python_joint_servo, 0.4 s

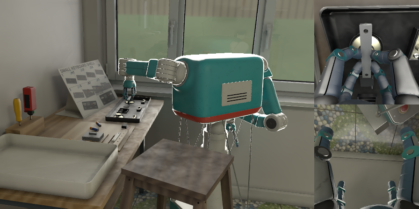R joints -31 6 -16 132 0 -97 0, 150 -253 553, -2 2 -100, 99 13 -2, 126, tips 0 -73 123, 72 0 123, 0 72 123, -72 0 123. L joints 86 30 -78 48 -89 81 -50, 620 184 765, 1 -1 -100, 10 -99 1, 18, tips 0 15 121, 16 0 121, 0 -16 121, -16 0 121. Torso joints 315. Base. Camera -1072 1027 1291, 81 -51 -29, -52 -85 3
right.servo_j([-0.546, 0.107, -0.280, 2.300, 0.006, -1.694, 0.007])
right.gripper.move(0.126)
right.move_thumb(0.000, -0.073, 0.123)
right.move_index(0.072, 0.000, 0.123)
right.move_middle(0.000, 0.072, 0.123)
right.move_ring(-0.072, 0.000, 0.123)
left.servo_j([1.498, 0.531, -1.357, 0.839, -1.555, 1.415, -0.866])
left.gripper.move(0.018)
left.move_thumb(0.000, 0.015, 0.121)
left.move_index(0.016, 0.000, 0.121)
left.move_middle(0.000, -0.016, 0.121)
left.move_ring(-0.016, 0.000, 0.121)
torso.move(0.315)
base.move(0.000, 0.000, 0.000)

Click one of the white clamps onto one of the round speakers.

right.servo_j([-0.546, 0.107, -0.280, 2.304, 0.005, -1.697, 0.007])
left.servo_j([1.505, 0.536, -1.362, 0.852, -1.553, 1.429, -0.856])
left.gripper.move(0.003)
left.move_thumb(0.000, -0.009, 0.106)
left.move_index(-0.018, -0.001, 0.095)
left.move_middle(0.000, 0.017, 0.096)
left.move_ring(0.017, 0.000, 0.096)
